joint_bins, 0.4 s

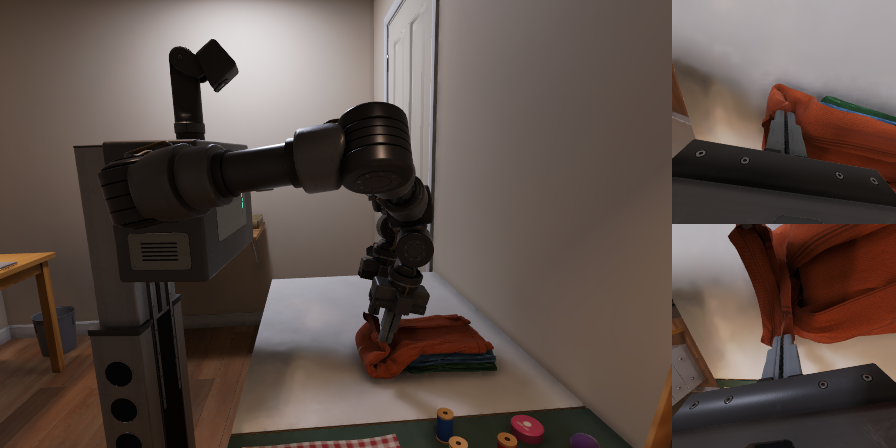R joints 101 14 -121 95 -59 24 -105, 478 -115 91, -26 9 -96, 96 12 -25, 2. L joints 95 7 -109 92 -64 18 93, 462 22 92, -23 -15 -96, 96 9 -25, 2. Torso joints 732. Base. Camera 403 -848 468, -3 98 -18, 100 3 -2

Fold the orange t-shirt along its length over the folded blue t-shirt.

128 127 127 126 128 129 127 6 128 128 127 126 128 129 127 4 128 131 128 128
